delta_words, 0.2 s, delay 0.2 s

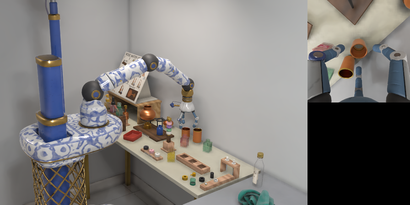R 209 909 2276, 0 100 0, 70 0 71, 78, tips 0 -47 146, 41 23 146, -41 23 146. Base. Camera 996, 0 32 95, 100 -1 0

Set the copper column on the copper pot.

R down 4 tipaway 0 close 1i500500500m501500500 B500500500
